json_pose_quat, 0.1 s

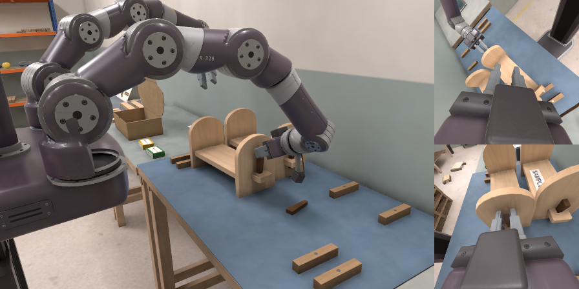R 548 -69 137, 1 90 -45, 100 -1 1, 18. L 516 162 317, -28 -68 -68, -56 69 -46, 27. Base. Camera -19 -760 476, 49 81 -33, 85 -53 -5
{"right": {"position": [0.548, -0.069, 0.137], "rotation": [0.369, -0.601, -0.601, -0.376], "gripper": 0.018}, "left": {"position": [0.516, 0.162, 0.317], "rotation": [0.239, 0.227, -0.888, 0.321], "gripper": 0.027}, "base": [0.000, 0.000, 0.000]}

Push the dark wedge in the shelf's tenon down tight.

{"right": {"position": [0.548, -0.069, 0.143], "rotation": [0.390, -0.588, -0.588, -0.396]}}
